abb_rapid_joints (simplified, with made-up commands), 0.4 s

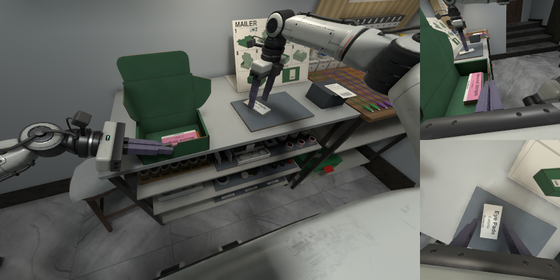R joints 98 42 -98 57 96 -92 -5, 585 -380 47, 0 0 -100, 32 -95 0, 73. L joints 76 51 -89 104 -44 40 -69, 440 13 54, -2 -89 -45, -100 2 0, 3. Torso joints 221. Base. Head -18 49. Camera 144 -24 407, 62 -20 -76, -31 -95 0
T_ROB_R: MoveAbsJ [98.1,42.2,-97.8,56.8,96.4,-91.5,-4.6], v10, fine, tool0;
T_ROB_R: g_MoveTo 73.0;
T_ROB_L: MoveAbsJ [76.1,51.2,-89.5,104.1,-43.8,40.4,-68.7], v10, fine, tool0;
T_ROB_L: g_MoveTo 2.7;
Set_torso [221.0];
Set_base [0.0,0.0,0.0];
Set_head [-17.9,49.1];

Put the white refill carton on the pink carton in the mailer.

T_ROB_R: MoveAbsJ [96.7,42.6,-100.5,57.8,97.4,-87.7,-4.7], v60, fine, tool0;
T_ROB_L: MoveAbsJ [76.0,51.2,-89.5,104.1,-43.8,40.3,-69.0], v10, fine, tool0;
T_ROB_L: g_MoveTo 0.0;
Set_torso [222.3];
